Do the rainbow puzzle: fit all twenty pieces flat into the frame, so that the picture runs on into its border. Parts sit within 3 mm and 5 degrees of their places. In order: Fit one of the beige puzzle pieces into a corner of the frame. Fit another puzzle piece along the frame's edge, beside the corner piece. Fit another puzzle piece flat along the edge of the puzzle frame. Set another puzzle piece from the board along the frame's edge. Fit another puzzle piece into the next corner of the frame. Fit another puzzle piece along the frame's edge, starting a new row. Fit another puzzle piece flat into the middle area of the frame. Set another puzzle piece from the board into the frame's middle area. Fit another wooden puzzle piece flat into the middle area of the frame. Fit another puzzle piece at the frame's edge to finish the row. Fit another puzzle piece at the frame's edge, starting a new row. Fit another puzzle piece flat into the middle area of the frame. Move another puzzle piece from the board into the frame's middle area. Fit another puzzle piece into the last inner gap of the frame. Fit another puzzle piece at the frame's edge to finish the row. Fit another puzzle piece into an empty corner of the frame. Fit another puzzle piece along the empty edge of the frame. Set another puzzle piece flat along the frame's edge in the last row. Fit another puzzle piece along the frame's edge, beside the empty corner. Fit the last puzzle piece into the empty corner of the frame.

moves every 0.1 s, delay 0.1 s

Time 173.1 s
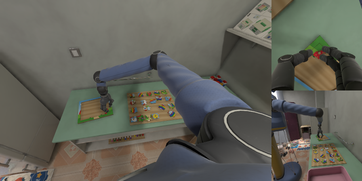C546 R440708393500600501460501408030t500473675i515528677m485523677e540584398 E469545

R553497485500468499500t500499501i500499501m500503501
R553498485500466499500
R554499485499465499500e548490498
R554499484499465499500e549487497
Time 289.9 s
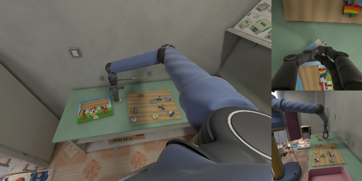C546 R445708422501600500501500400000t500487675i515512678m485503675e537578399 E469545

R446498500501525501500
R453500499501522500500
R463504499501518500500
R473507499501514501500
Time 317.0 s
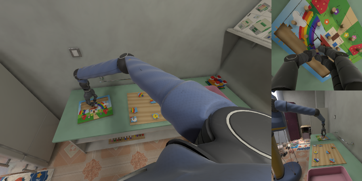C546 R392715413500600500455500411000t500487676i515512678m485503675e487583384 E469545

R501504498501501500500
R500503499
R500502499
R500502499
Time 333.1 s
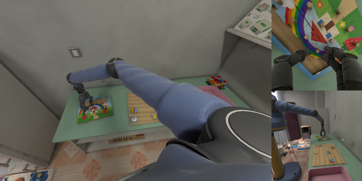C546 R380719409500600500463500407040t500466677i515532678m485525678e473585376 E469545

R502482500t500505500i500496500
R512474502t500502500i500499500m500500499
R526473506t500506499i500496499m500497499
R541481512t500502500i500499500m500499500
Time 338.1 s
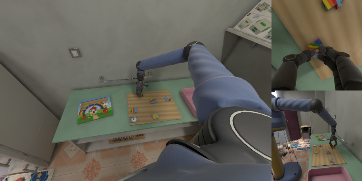C546 R511718450500600500459500409006t500485676i515514678m485513678e584570395 E469545

Rt500499500i500501500m500496500
Ri500501500m500495500
Rt500501500i500498499m500501500
Rt500505499i500495499m500499499
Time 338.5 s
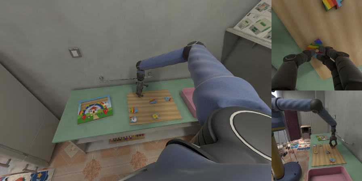C546 R511718450500600500459500409004t500485676i515514678m485509678e584570396 E469545

Rt500509497i500492497m500497498
R500497499t500510496i500491497m500494498
R500489499m500495498
R497481498i500490497
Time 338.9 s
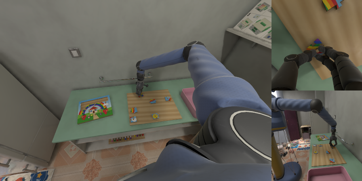C546 R511717450500600500459500409000t500488676i515513678m485506676e584570395 E469545

R485476494i500489496m500498499
R470476489t500506498i500490497m500500501
R453484485t500505498i500491497m500501501
R442493481t500502499i500494497m500503501e457503510
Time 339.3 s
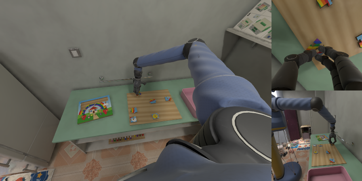C546 R498708446500600501459500409000t500488676i515513679m485505676e579567397 E469545

R437498480i500494498e450505510
R437498481500501500500e452507507
R438498480
R438498479
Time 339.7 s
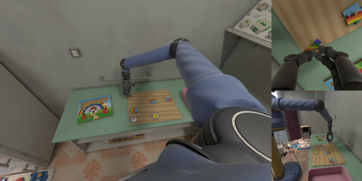C546 R471707438500600500458500409001t500487676i515513679m485507676e559568400 E469545

R437498479500501500500
R438498480e446508499
R437498480e444506497
R437498481e444508494
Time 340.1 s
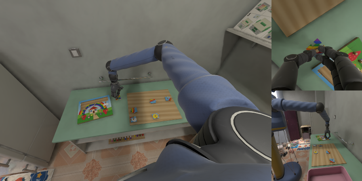C546 R447708430501600500457500410001t500487676i515513679m485507677e541571400 E469545

R437498480e444509491
R438498480501501500500e443509488
R438498480e441509485
R438499480e440510482
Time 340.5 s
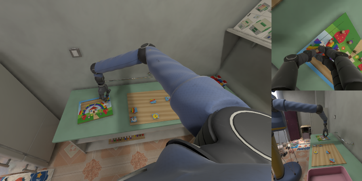C546 R420708422501600500457501410001t500487676i515513679m485507677e517574397 E469545

R438499480e440510478
R438498479500501501500e439509475
R438497480i500494497
R439498480t500505498i500493497m500499500
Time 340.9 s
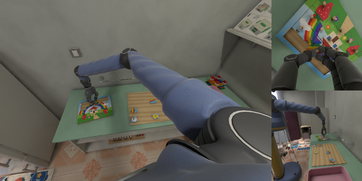C546 R389708412500600500456500410001t500487676i515513679m485507677e484578384 E469545

R445499482
R454500484501501500500t500507498i500492497
R465503488t500507497m500498499
R475506491t500508497i500491496m500498499
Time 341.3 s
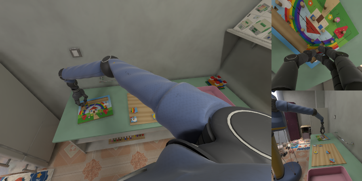C546 R370708406501600500455500411000t500487676i515513678m485506677e467581372 E469545

R486507495t500504498i500493497m500501500
R496507497t500503499
Rt500502499i500493498
R501500499
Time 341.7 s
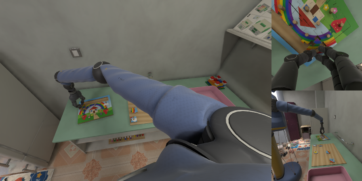C546 R365712405500600500455500411000t500487676i515513678m485506676e457584364 E469545

Ri500494498
hold
hold
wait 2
R503499498
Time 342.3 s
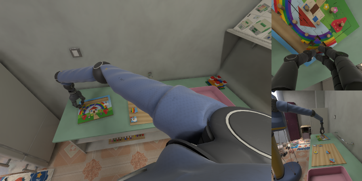C546 R364712405500600500455500411001t500486676i515512679m485507676e457585364 E469545

hold
hold
hold
R502503497500501500500
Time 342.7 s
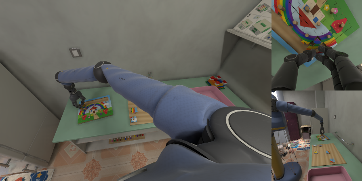C546 R365712405500600500455500411001t500486676i515512679m485507676e458585365 E469545

R503507497500502500500
R503508497
R502507497500501500500
R502506497
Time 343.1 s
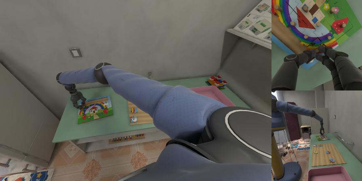C546 R366716404500600500453500412001t500486676i515512679m485507676e459587364 E469545

R501505497
R501503498
R501503498
R501502499
